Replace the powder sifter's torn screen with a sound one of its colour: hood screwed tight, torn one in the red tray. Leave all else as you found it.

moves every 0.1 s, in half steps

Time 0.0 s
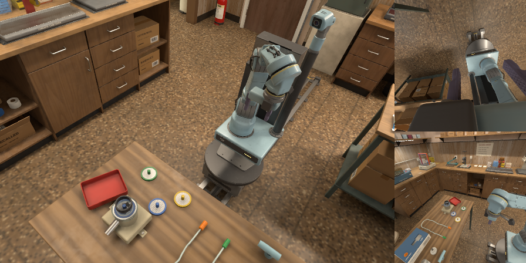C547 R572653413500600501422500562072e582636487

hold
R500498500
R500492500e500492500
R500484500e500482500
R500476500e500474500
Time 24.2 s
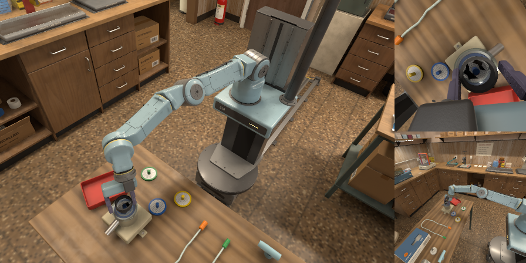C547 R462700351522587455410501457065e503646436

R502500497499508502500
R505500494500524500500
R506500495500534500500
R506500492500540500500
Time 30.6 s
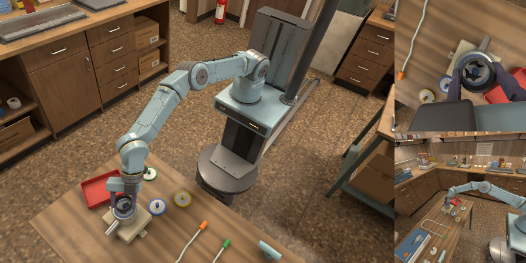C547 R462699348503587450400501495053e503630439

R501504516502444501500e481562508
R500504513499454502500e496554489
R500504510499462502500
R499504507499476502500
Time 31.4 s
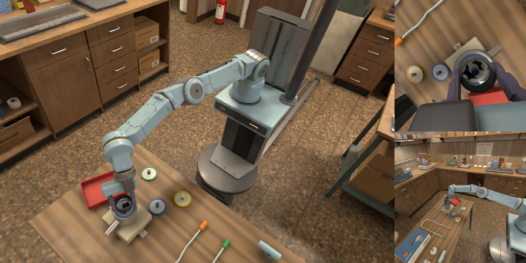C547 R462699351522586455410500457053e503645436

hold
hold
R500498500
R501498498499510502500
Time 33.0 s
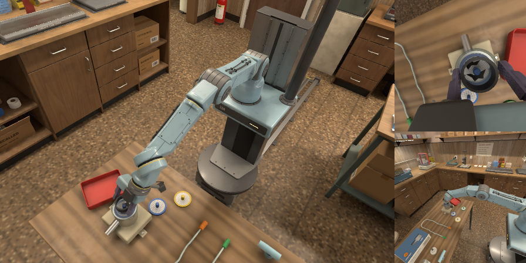C547 R459700343463587468435500576064e525629421

R485500496500560500500
R489500501500542500460
R492502504500522500460
R500502503500500500460
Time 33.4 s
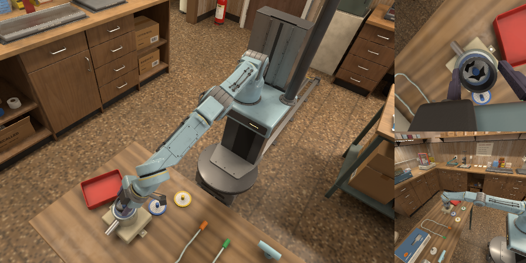C547 R456700343454587482464500593064e527641417

R505502504502480501500
R508502503502462501460
R512502507500440500490
R515502509502424501490
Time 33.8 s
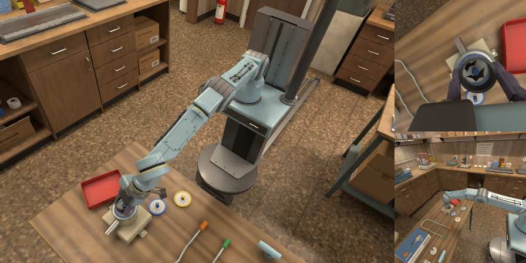C547 R458700343460586470440500580053e526630420

R516502512503418500490
R515502514503422500500
R513502515502424501500
R509502517502426501500
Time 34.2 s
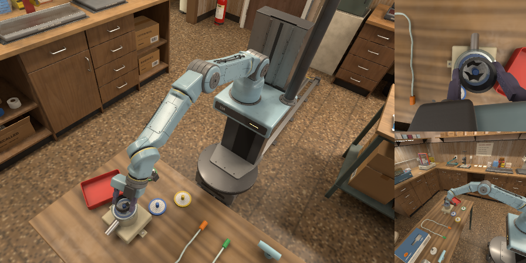C547 R461700345483586452406501534053e512624433

R509502517503424502500
R506502518502424501500e450556535
R503502515500432503500e460566522
R502502514500446503500
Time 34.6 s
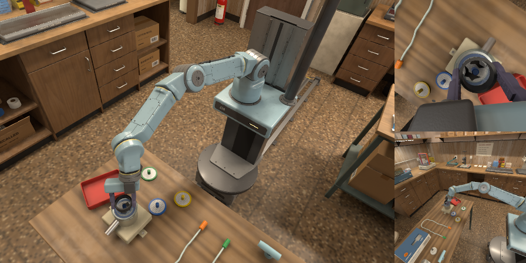C547 R462699349510587451402501481053e502634440

R500502510499456502500
R498502509499464502500
R499502504499478502500
R500502503499492502511
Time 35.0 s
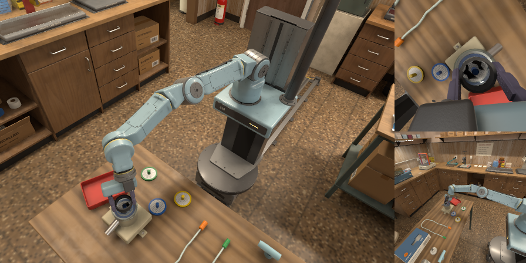C547 R462699351522587455409501458053e503645436

R500502500
hold
hold
R501500498500504500500
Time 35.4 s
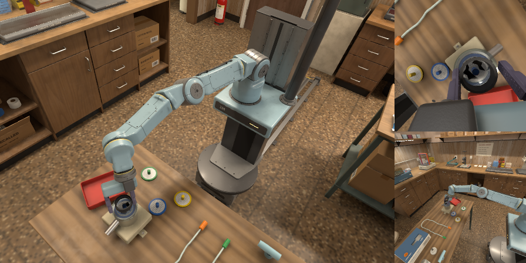C547 R462700351522587455410500457064e503645436

R502500497500518500500
R505498494500530500500
R508498493498536499500
R504500488498548499500e511440506
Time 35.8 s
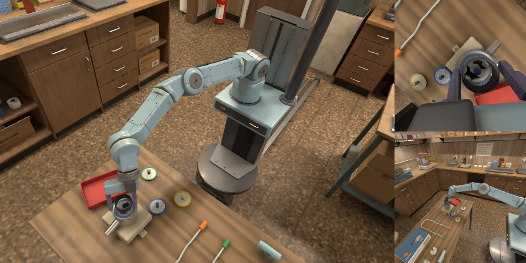C547 R463700350513587452403500475064e501635440

R499500484500562500500e534436483
R498498480500572500500e549444467
R492498481500574500500e556462457
R488500483500574500500e563480448
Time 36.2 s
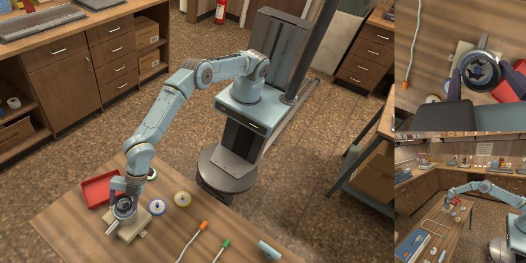C547 R462700346489587452403501524064e510624435

R489500481500574500500
R487500485500576500500
R481500485500580500500
R480498487500580500497
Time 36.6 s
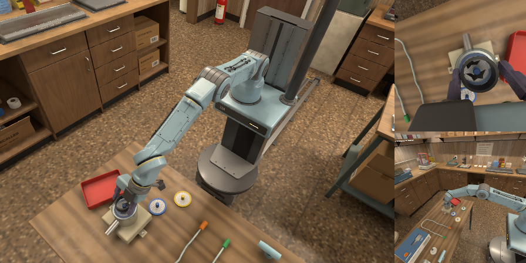C547 R459700343464587466431500573064e524628422

R486500492500568500500
R490500500500546500460
R491500505500526500460
R496502502500508500460
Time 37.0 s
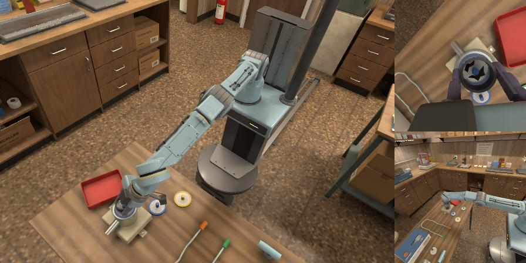C547 R456699343454587481463500593053e527640417

R503502502500486500490
R506502502500468500490
R511504506502446501490
R515504509502428501500
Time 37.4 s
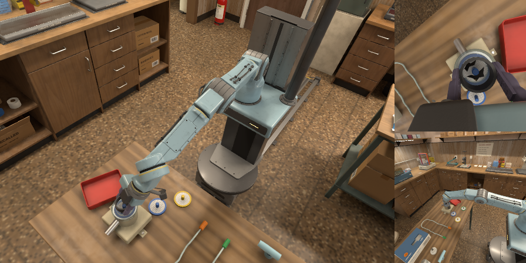C547 R458699343459586471444500583053e526631420

R516504512503418500500
R515504514503420500500
R513504515504422501500
R511504516503424502500
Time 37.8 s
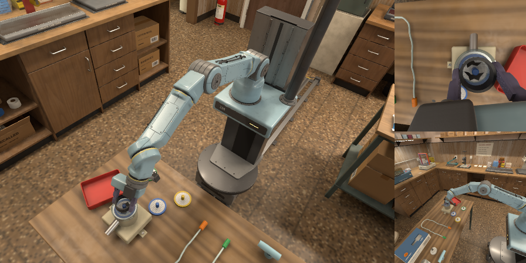C547 R461699345481586453408501538053e513624432

R509504517502424501500
R506504518502426501500e445550538
R505504516502430501500e456566527
R502504514500442503500
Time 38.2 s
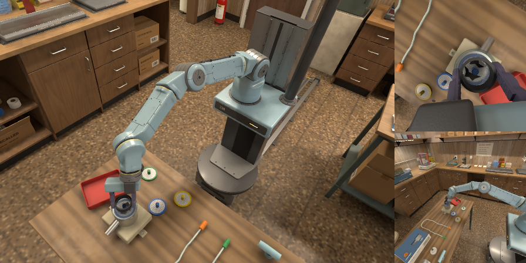C547 R462699349508587451401501485053e502633440

R500504513499452502500
R500504510499458502500
R501504506499474502500
R500504503499490502500
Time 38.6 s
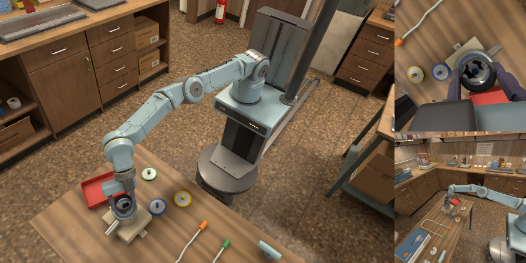C547 R462699351521587455409501458053e503644437

hold
hold
R500504500499500502511
hold
hold
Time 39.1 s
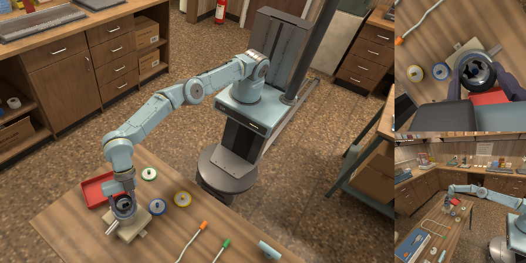C547 R462699351522587455410500457053e503645436

hold
hold
hold
R498498499500502500500
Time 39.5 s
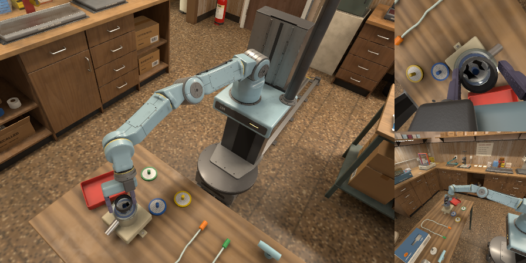C547 R462700351521587455410500457064e503644437

R502498497500514500500
R505500494500528500500
R506500495498536499500
R506500492498542499500e505440509
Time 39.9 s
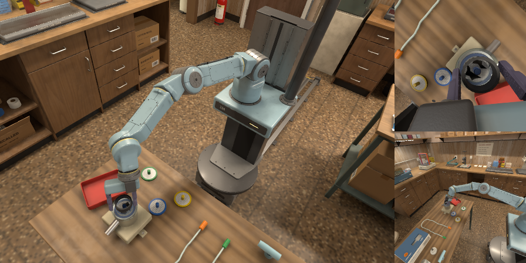C547 R463700350514587452404500473064e501636440

R501498486500556500500e530438488
R499498479500570500500e546444470
R493500479500574500500
R491500483500574500500
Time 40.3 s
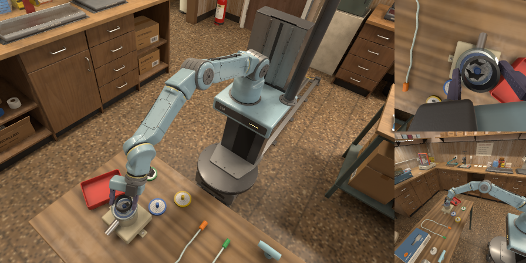C547 R462700346487587452404500527064e509625435

R491500483500574500500
R486500482500576500500
R482500484500580500500
R480500487500580500497
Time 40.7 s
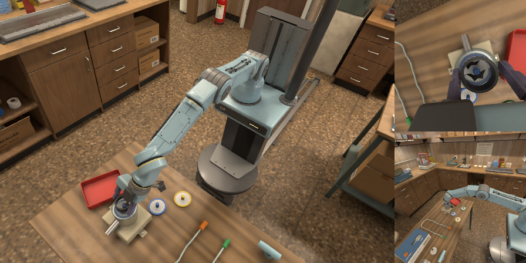C547 R459699343463587467434500575064e523627423

R483498492500570500500
R487500497500554500460
R490502503500534500460
R498502503500514500460
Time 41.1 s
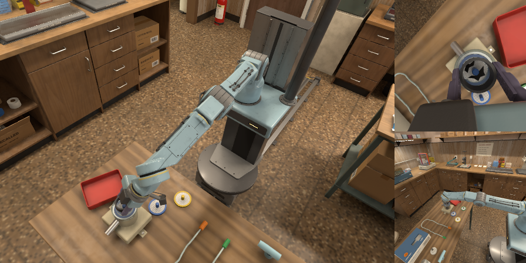C547 R456699343453587482463500593053e527640417

R503502502500492500490
R508502503500474500490
R511504506500452500490
R515504509501432498500
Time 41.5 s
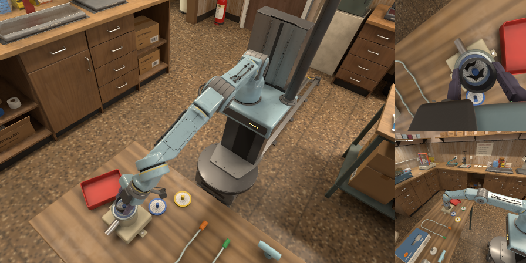C547 R458699343459586470441500581053e527632419

R519504512503420500500
R517504514503420500500
R513504515503424500500
R512504517504426501500
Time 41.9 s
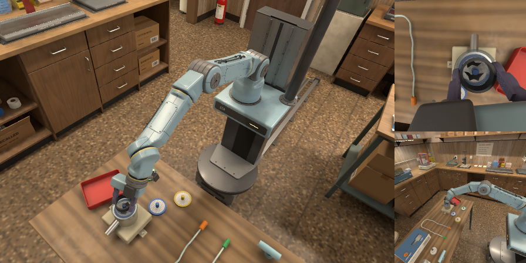C547 R461699345483586452407501536053e514624431

R511504519503424502500
R508504519503424502500e442542541
R505504519502426501500e451562530
R502504517502436501500e471564515
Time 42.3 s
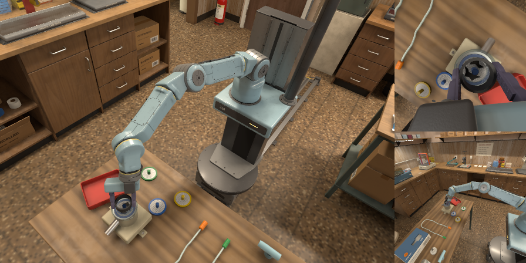C547 R462699349509587451402501482053e502632440

R500504513499452502500e488556496
R499504512499456502500e505562481
R498504509499468502500e512550479
R499504504499486502511
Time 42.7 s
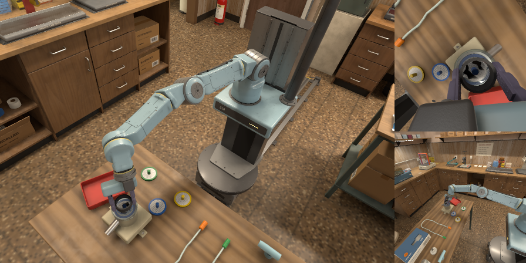C547 R462699351522587455410501457053e503644436

hold
hold
hold
hold
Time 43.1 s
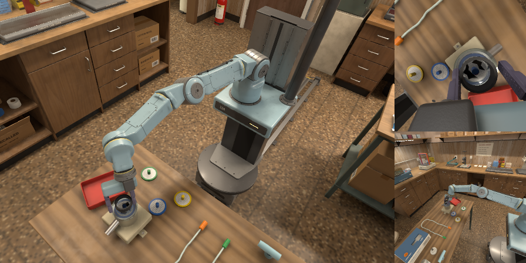C547 R462699351521587455410500457064e503644437

R501500498500508500500
R505500494500524500500
R508498493498534499500
R508498493498538499500
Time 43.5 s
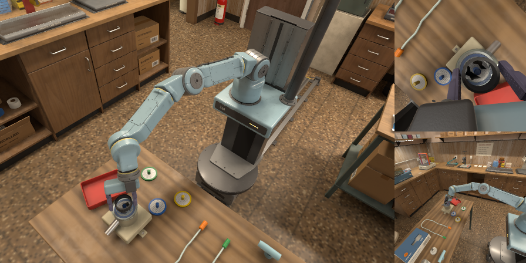C547 R463699350513586451403500474064e501636440

R501500488500552500500e520442498
R499500482500566500500e540442475
R496498479500574500500
R491500483500574500500
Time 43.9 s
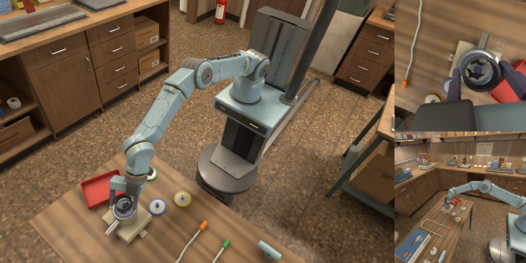C547 R463699346489587451403500523064e508625436

R488500483500574500500
R486498482500576500500
R485500483500578500500
R482500484500582500500
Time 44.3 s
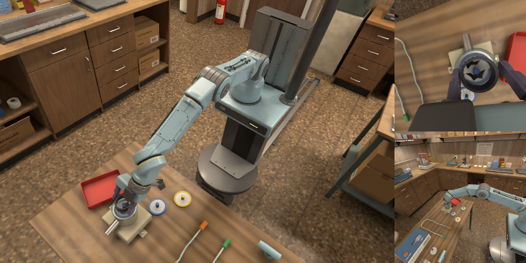C547 R459699343464587465431500572064e522626424

R483498489500574500497
R485500496500558500500
R489502501500540500460
R495502504500518500460
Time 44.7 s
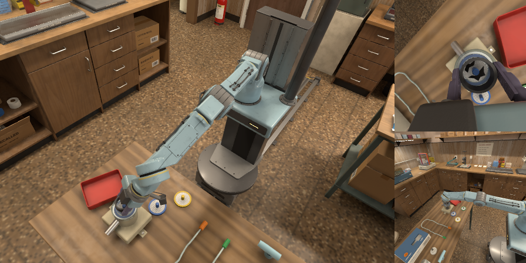C547 R456699343454587481463500593054e527640417

R500500503500498500460
R505500504500480500490
R509500505500460500490
R515502507502438501490
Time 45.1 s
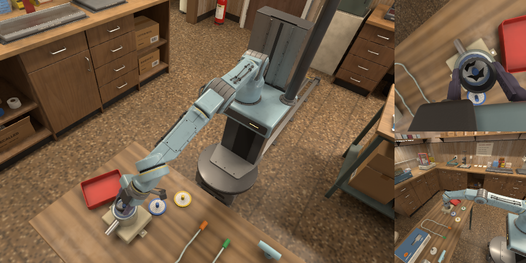C547 R457699343458586472444500583053e527634419

R517502511503422500500
R517502514503420500500
R515502517503422500500
R512502517504424501500
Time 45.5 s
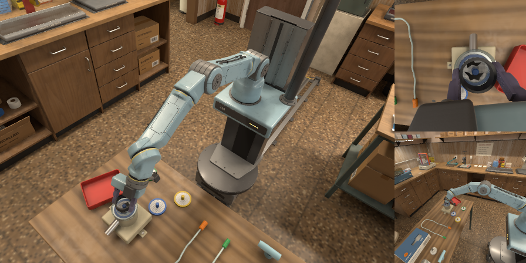C547 R461699345481586453408501539053e515623430

R511502519503424502500
R509502517502424501500
R506502518500424503500e447556535
R504502518500434503500e460562522
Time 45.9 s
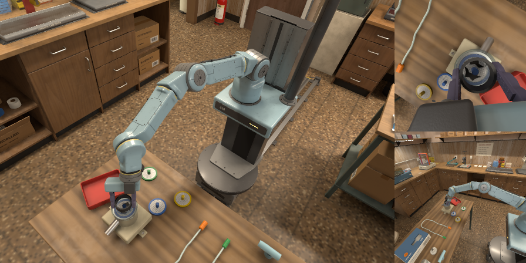C547 R462699349508587451401501486053e503631439

R501502516499446502500
R499502512499456502500
R498502509499464502500
R501502506499480502500
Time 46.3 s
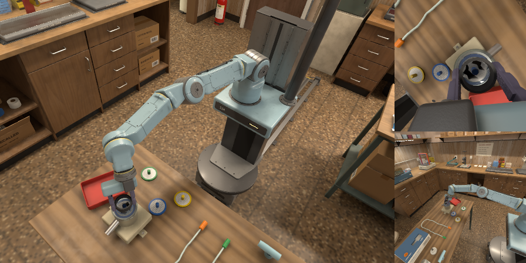C547 R462699351522587455409501458053e503644437

hold
hold
R499502502499500502511
hold
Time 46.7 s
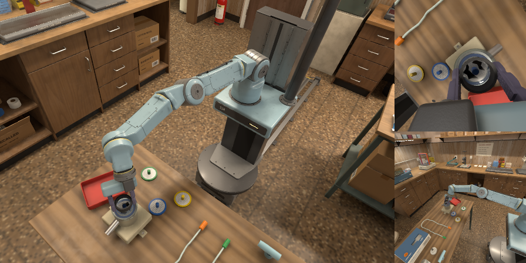C547 R462699351522587456410501457057e503645436

hold
hold
R502500497500504500500
R505500494500520500500
